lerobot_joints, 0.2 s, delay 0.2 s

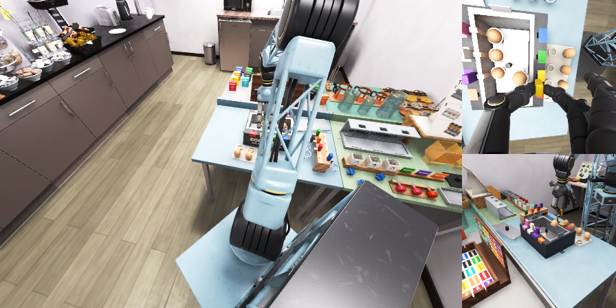R joints 60 29 16 98 -16 63 -163, 454 -499 984, -18 2 -98, -57 81 12, 10, tips 0 -17 176, 30 94 176, 0 16 178, -30 94 177. Torso joints 436. Camera -2 152 1582, 48 -41 -77, -65 -76 0
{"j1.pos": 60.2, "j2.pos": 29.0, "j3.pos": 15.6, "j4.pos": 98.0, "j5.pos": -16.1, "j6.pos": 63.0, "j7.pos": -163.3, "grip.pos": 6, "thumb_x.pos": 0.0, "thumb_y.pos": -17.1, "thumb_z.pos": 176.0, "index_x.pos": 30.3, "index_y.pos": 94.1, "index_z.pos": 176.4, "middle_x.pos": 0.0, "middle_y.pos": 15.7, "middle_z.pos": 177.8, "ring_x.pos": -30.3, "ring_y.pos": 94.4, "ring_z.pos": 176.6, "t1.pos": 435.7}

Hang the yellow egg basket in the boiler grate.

{"j1.pos": 60.2, "j2.pos": 30.8, "j3.pos": 15.3, "j4.pos": 100.2, "j5.pos": -16.7, "j6.pos": 58.8, "j7.pos": -162.9, "grip.pos": 0, "thumb_x.pos": 0.0, "thumb_y.pos": -3.0, "thumb_z.pos": 170.1, "index_x.pos": 30.3, "index_y.pos": 94.2, "index_z.pos": 176.3, "middle_x.pos": 0.0, "middle_y.pos": -6.6, "middle_z.pos": 168.0, "ring_x.pos": -30.3, "ring_y.pos": 94.3, "ring_z.pos": 176.7, "t1.pos": 435.9}
